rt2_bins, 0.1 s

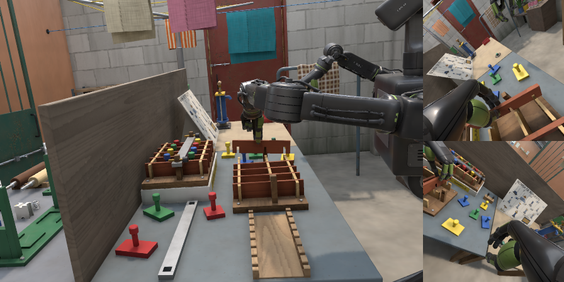R 302 -452 214, 0 0 -100, 100 0 0, 15, tips 15 32 124, 24 62 126, 6 62 126, -10 40 66, -22 39 60. L 477 -145 135, 2 -8 -100, -18 98 -8, 3, tips 15 -37 124, 24 -55 126, 6 -56 125, -10 -43 56, -22 -42 51. Base. Camera 304 1047 436, 27 -93 -24, -96 -26 -9

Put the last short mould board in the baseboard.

0 128 128 128 128 128 128 215 128 128 128 128 128 128 128 128 128 128 128 128 128 128 128 128 128 124 128 135 133 255 128 128 128 128 128 128 128 128 128 128 128 128 128 128 128 128 128 128
